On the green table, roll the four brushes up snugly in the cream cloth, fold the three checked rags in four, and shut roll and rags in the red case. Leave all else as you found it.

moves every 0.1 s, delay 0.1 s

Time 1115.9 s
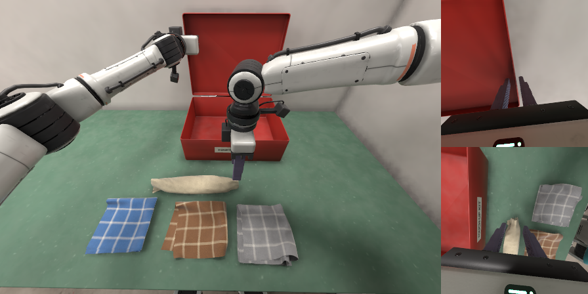C546 R512597320500600500498500400049e581511296 L468534431502508600400499502026e425540301 E500546

hold
L500500500
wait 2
L499499490500500500503
L498498481500500500504
L497498478499500499500
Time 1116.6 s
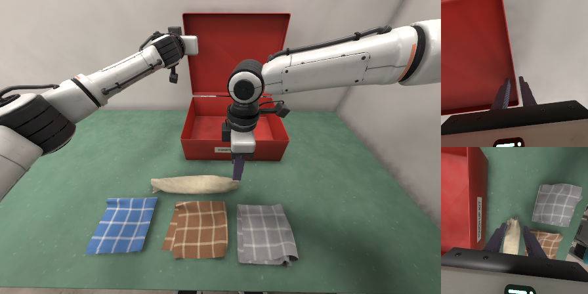C546 R512597320500600500498500400049e581510296 L467534428502508600400499502026e423540301 E500546

L499498479
L500499487
hold
hold
hold
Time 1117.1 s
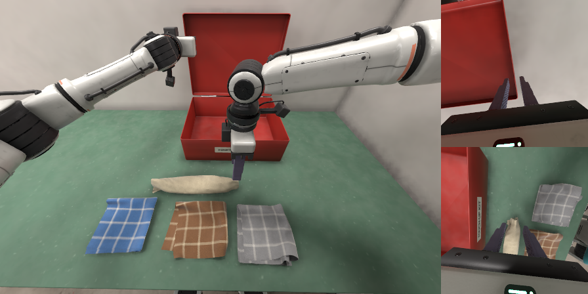C546 R512597320500600500498500400049e581511296 L467533421502509600400500502030e415541299 E500546

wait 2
L497503487496501506500
L495506474491503511503e477486492
Re500500500 L494507469489504513500e475481490
L494509470489505514500
L494511470488505514500
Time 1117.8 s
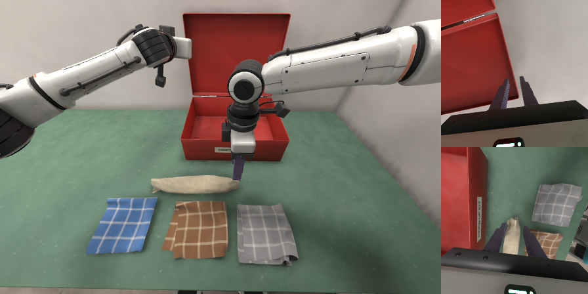C546 R512597320500600500498500400049e581511296 L465535412504519598401488507030e408537296 E500546

L494510469488504514504
L494508469489504514500
L494508469489504514500
L493509469488504514500e491482492
L493509469488504513500
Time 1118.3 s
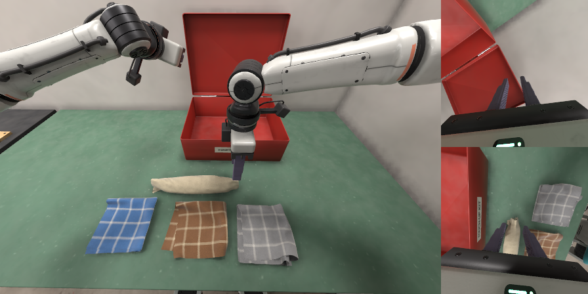C546 R512597320500600500498500400049e581511296 L462540395504540592408465519034e399530291 E500546

L493512470488506511500
L493516472488508509503
L494517473489508508500
L494517473489508508504
L493517473488508508500
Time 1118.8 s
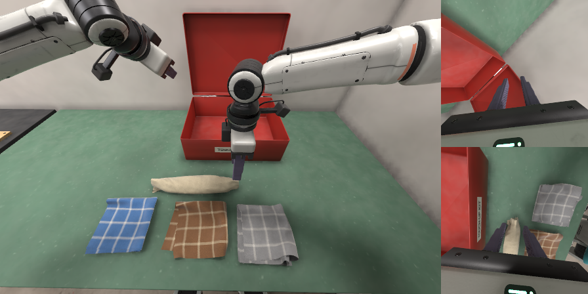C546 R512597320500600500498500400049e581510296 L458547379505559581420453538034e393525286 E500546

L493517473488509508500
L494516473489509508500
L493516473489508508500
L493516473489508508500e495495494
L493516473489508508503
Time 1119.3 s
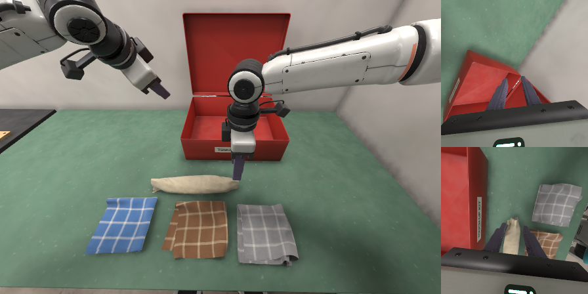C546 R512597320500600500498500400049e581510296 L454556364506575566436452560038e388524281 E500546

L493516473488509508500
L493516472488509508504
L492515472489508508500
L492516473489508508506
L494521475489509506500
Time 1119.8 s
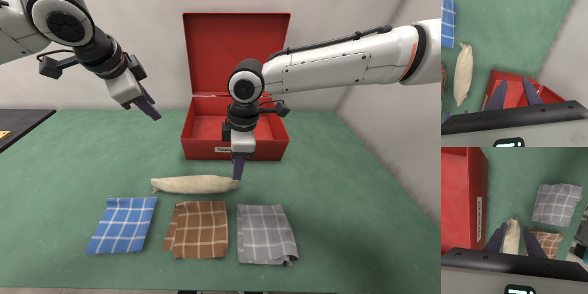C546 R512597320500600500498500400049e581510296 L451565349503588548454459579042e386523279 E500546

L497526477488510504500
L497528477488511503500
L497528477489511503503e496506497
L497528477489510503500e497505498
L497527478488510502500
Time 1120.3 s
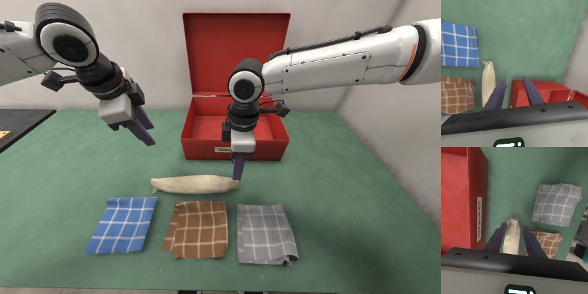C546 R512597320500600500498500400049e581510296 L448578335503596528474474593047e384527277 E500546

L497527477488511502500
L496527477489511503503
L496526477489510503500
L497524479489509502500
L498515487493506501500
